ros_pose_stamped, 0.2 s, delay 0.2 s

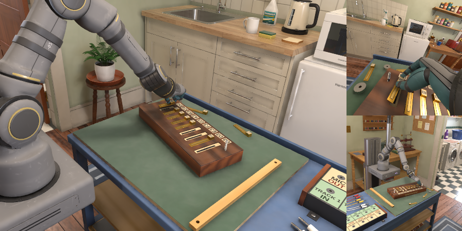R 583 64 81, 24 48 -85, 94 -32 8, 5, tips 13 28 105, 13 53 105, 6 37 56. Base. Camera -71 -576 540, 63 60 -49, 71 -70 5
pose: {position: {x: 0.5827, y: 0.0644, z: 0.0809}, orientation: {x: -0.775, y: -0.567, z: -0.246, w: 0.129}}
gripper: {position: 0.0046}
thumb: {thumb_x: 0.0134, thumb_y: 0.0279, thumb_z: 0.1046}
index: {index_x: 0.0127, index_y: 0.0530, index_z: 0.1053}
middle: {middle_x: 0.0055, middle_y: 0.0372, middle_z: 0.0562}
base: {forward: 0.0000, left: 0.0000, turn_left: 0.000}

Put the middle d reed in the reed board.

pose: {position: {x: 0.5833, y: 0.0619, z: 0.0735}, orientation: {x: -0.743, y: -0.609, z: -0.237, w: 0.146}}
gripper: {position: 0.0000}
thumb: {thumb_x: 0.0140, thumb_y: 0.0322, thumb_z: 0.1036}
index: {index_x: 0.0131, index_y: 0.0488, index_z: 0.1042}
middle: {middle_x: 0.0055, middle_y: 0.0373, middle_z: 0.0557}
base: {forward: 0.0000, left: -0.0001, turn_left: 0.000}
